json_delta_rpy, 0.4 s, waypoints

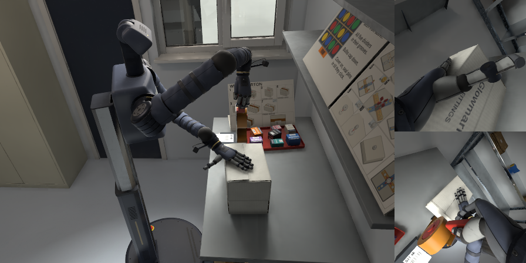R 506 -23 408, -9 25 -96, -17 -96 -23, 15, tips 19 29 124, 23 61 126, 5 59 124, -13 53 118, -16 27 86. L 399 -191 152, 23 -32 -92, -53 75 -40, 96, tips 122 -4 33, 28 -152 85, 3 -161 92, -18 -150 91, -42 -125 82. Base. Camera 86 -1143 1095, 14 81 -57, 97 -22 -8

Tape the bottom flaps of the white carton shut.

{"right": {"position": {"x": 3.3, "y": 0.0, "z": -1.4}, "rotation": {"roll": -0.1, "pitch": 0.1, "yaw": 0.0}, "grip": 0.01, "thumb": {"thumb_x": 2.2, "thumb_y": 42.9, "thumb_z": -22.8}, "index": {"index_x": -3.4, "index_y": -26.5, "index_z": -12.6}, "middle": {"middle_x": -0.8, "middle_y": -11.8, "middle_z": -5.3}, "ring": {"ring_x": 2.2, "ring_y": -7.4, "ring_z": -4.3}, "little": {"little_x": 1.7, "little_y": -0.1, "little_z": -1.0}}, "left": {"position": {"x": 1.5, "y": 3.7, "z": -9.0}, "rotation": {"roll": 1.6, "pitch": 1.7, "yaw": 0.2}, "thumb": {"thumb_x": 0.2, "thumb_y": 0.3, "thumb_z": 0.7}, "index": {"index_x": 0.1, "index_y": 7.7, "index_z": 11.0}, "middle": {"middle_x": 6.0, "middle_y": 1.6, "middle_z": 2.0}, "ring": {"ring_x": -1.5, "ring_y": 16.7, "ring_z": 17.1}, "little": {"little_x": 1.8, "little_y": 12.7, "little_z": 13.9}}}
